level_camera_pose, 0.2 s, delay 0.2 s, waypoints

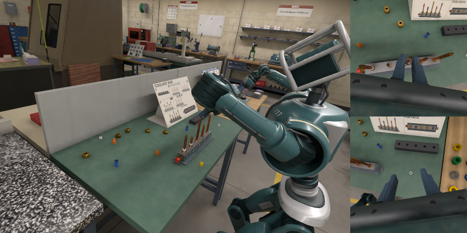R 438 322 1188, -60 79 15, 22 -1 97, 50. L 181 370 865, -40 76 51, 79 1 61, 15. Base. Camera 586, 4 42 91, 99 -10 0
R609580547440579515522499597050 L545592466460576551579501561015 B500500500

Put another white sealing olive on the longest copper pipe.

L547594467461576552580500560000
